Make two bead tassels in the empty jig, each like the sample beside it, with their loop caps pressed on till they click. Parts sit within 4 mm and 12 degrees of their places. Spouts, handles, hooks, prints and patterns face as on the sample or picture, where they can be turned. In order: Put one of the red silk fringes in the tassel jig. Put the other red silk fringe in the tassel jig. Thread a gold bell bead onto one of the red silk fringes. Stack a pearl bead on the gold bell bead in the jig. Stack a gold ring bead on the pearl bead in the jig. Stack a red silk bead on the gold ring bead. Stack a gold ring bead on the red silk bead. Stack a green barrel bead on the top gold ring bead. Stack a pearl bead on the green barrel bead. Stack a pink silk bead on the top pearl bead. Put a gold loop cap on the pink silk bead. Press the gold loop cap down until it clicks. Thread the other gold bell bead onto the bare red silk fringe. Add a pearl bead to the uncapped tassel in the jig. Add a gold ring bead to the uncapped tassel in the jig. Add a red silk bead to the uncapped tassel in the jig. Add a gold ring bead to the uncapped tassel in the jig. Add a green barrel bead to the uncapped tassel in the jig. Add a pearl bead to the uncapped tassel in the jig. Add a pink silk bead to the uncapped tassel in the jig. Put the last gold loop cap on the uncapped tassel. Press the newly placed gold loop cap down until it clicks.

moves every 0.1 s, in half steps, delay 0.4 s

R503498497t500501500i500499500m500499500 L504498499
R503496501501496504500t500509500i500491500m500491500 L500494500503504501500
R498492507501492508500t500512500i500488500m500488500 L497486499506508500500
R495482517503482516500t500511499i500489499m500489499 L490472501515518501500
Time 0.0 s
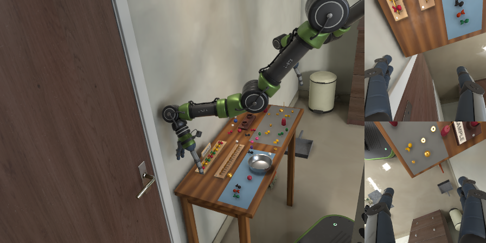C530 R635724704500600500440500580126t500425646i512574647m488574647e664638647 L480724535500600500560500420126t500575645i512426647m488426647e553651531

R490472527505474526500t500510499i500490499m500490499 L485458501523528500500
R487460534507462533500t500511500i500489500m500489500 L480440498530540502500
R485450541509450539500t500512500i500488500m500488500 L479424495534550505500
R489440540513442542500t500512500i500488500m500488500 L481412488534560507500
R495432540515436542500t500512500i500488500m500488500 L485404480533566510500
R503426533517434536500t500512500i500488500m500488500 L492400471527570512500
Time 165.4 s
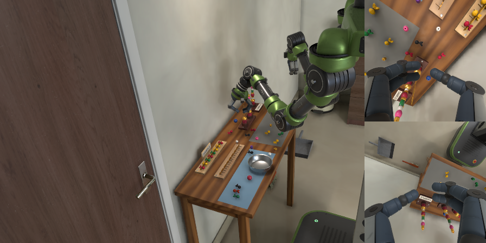C530 R637714707500600500496500400024t500479629i512520630m488520631e660720634 L551737647500600500400500507017t500517629i512484630m488483630e595705568

L476572455
L487546475
L495526487
hold
hold
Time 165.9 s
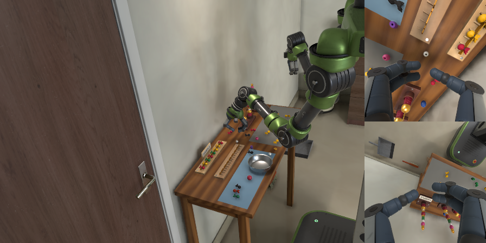C530 R637714707500600500496500400024t500479629i512520630m488520631e660720634 L542755632500600500401500515016t500517629i512484631m488484630e595715552

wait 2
L501512497
L501526497
L501540497
L501546497
L501542497
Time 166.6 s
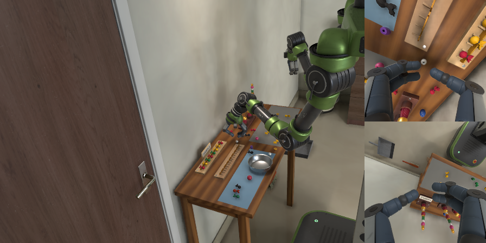C530 R637714707500600500496500400024t500479629i512520630m488520631e660720634 L540761629500600499401500517016t500517629i512484631m488484630e595716549

L501532497
L501522497
L501516497
L501510497
hold
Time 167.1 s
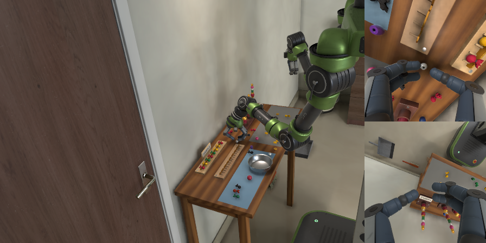C530 R637714707500600500496500400024t500479629i512520630m488520631e660720634 L541768629500600499401500517016t500517629i512484631m488484630e595716548

hold
Lt500496501i500504500m500504501
Li500505500
Lt500495500i500505500m500505500
Lt500495500i500505500m500505500
Lt500495500i500505500m500505500
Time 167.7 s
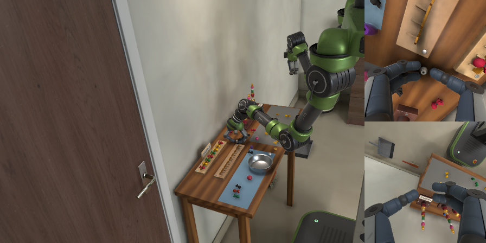C530 R637714707500600500496500400024t500479629i512520630m488520631e660720634 L541771629500600500401500517016t500517629i512484631m488484630e596716548

Lt500499500i500501499m500501499
Lt500499498i500502498m500501498
hold
Lt500497499m500502499
hold
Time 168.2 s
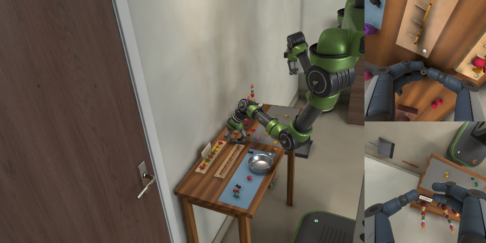C530 R637714707500600500496500400024t500479629i512520630m488520631e660720634 L541771629500600500401500517004t500511630i512490631m488490631e596716548

hold
L501490497
L502476499
L504452505
L509428514
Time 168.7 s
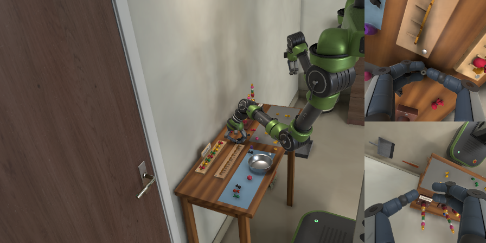C530 R637714707500600500496500400024t500479629i512520630m488520631e660720634 L541771629500600500401500517004t500511629i512490630m488490630e596716548

L519410529
L528396545
L538388559
L544386565
L547386568502502499500
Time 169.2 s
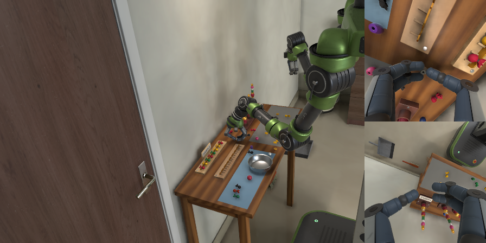C530 R637714707500600500496500400024t500479629i512520630m488520631e660720634 L541766630500600500401500517003t500510629i512490630m488490630e595716549

L548388570
L548392576
L548398583
L544410589
L540426590
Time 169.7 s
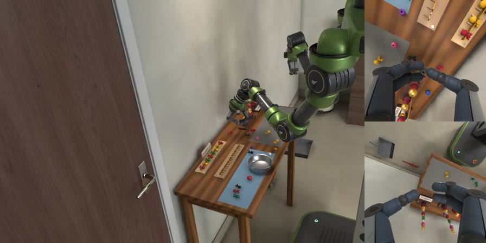C530 R637714707500600500496500400024t500479629i512520630m488520631e660720634 L548745641500600500401500517003t500510629i512490630m488490630e595711559

L530450581
L522470564
L514486540
hold
hold
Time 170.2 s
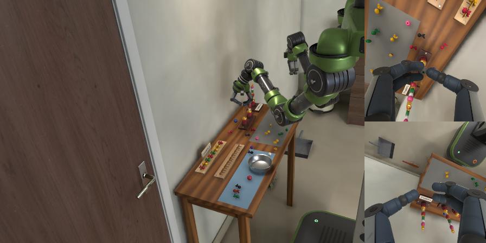C530 R637714707500600500496500400024t500479629i512520630m488520631e660720634 L556727657500600500402500518003t500510629i512490630m488490630e596699575

hold
hold
L497508499
L493518498
L493524498
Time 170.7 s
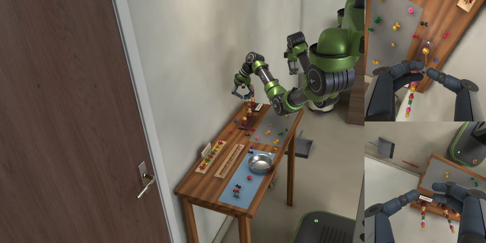C530 R637714707500600500496500400024t500479629i512520630m488520631e660720634 L559724666500600500402500518003t500510629i512490630m488490630e596692582

L492524496
L497518497
L499516496500500500500
L501514497
L501516497
L501522497
